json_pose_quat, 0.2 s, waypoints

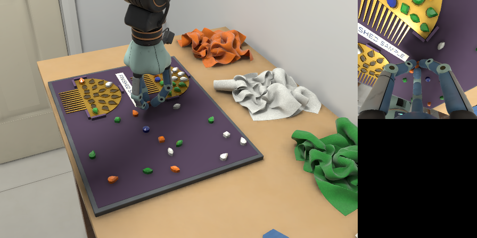R 521 232 842, 0 0 -100, 12 -99 0, 9, tips 0 -11 147, 11 7 147, -12 7 147. Base. Camera 278 -388 1335, 36 69 -63, 90 -43 3
{"arm": {"position": [0.521, 0.232, 0.842], "rotation": [0.001, -0.998, -0.062, 0.001], "gripper": 0.009, "thumb": [0.000, -0.011, 0.147], "index": [0.011, 0.007, 0.147], "middle": [-0.012, 0.007, 0.147]}, "base": [0.000, 0.000, 0.000]}

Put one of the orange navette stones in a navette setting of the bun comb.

{"arm": {"position": [0.512, 0.243, 0.856], "rotation": [0.001, -0.994, -0.113, 0.001], "gripper": 0.000, "thumb": [0.000, -0.008, 0.145], "index": [0.007, 0.004, 0.145], "middle": [-0.009, 0.005, 0.145]}}
